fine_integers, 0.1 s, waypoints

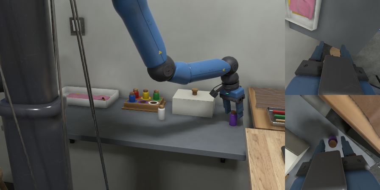R 383 -647 860, 16 -20 -97, -76 -65 1, 55. L 452 272 953, 20 -3 -98, -98 -1 -20, 56. Base. Camera -855 -387 1360, 94 11 -33, 11 -99 -1
38250,-64711,85988,27244,-12616,3519,5461,45157,27176,95272,-21309,21263,-2557,5614,0,0,0

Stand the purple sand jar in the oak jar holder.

38264,-64716,84856,27316,-12681,3620,5461,45223,27138,95274,-21309,21262,-2556,5614,7,9,4
